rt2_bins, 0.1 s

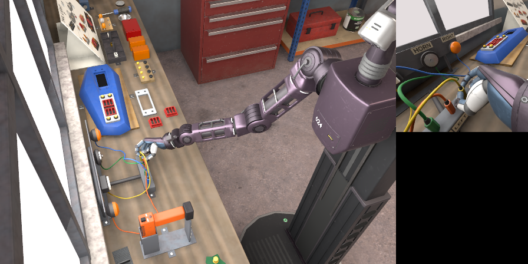R 613 -325 890, 74 41 -53, 47 -88 -2, 2, tips 15 29 90, 17 49 92, 6 38 52, -9 36 47, -18 35 43. Base. Camera 728 550 2039, -24 -61 -75, -94 33 3

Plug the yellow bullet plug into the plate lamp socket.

0 128 128 128 128 128 128 240 128 126 128 128 130 128 128 128 128 128 128 128 128 128 128 128 128 128
